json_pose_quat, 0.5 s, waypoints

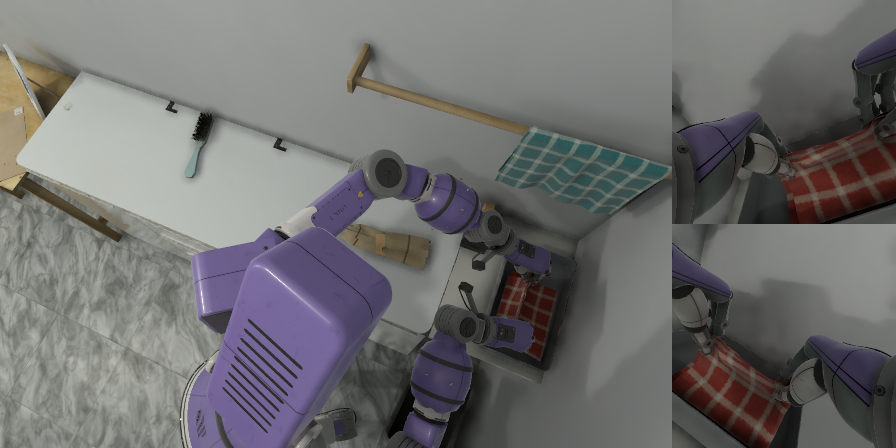R 554 24 895, 35 -2 -94, 82 -47 32, 0, tips 14 39 125, 22 51 126, 4 51 126, -13 47 122. L 637 132 894, 19 -28 -94, -82 48 -32, 0, tips 16 -37 127, 23 -51 126, 4 -52 128, -13 -47 122. Base. Camera 195 -21 1965, 1 37 -93, 97 -24 -8
{"right": {"position": [0.554, 0.024, 0.895], "rotation": [0.098, 0.845, 0.504, 0.149], "gripper": 0.000, "thumb": [0.014, 0.039, 0.125], "index": [0.022, 0.051, 0.126], "middle": [0.004, 0.051, 0.126], "ring": [-0.013, 0.047, 0.122]}, "left": {"position": [0.637, 0.132, 0.894], "rotation": [0.016, -0.480, 0.859, -0.175], "gripper": 0.000, "thumb": [0.016, -0.037, 0.127], "index": [0.023, -0.051, 0.126], "middle": [0.004, -0.052, 0.128], "ring": [-0.013, -0.047, 0.122]}, "base": [0.000, 0.000, 0.000]}

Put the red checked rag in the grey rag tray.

{"right": {"position": [0.572, 0.008, 0.874], "rotation": [0.070, 0.856, 0.495, 0.131], "thumb": [0.017, 0.057, 0.118], "index": [0.020, 0.040, 0.121], "middle": [0.005, 0.046, 0.123]}, "left": {"position": [0.654, 0.116, 0.873], "rotation": [-0.004, -0.476, 0.868, -0.144], "thumb": [0.017, -0.062, 0.118], "index": [0.020, -0.038, 0.120], "middle": [0.005, -0.044, 0.123]}}
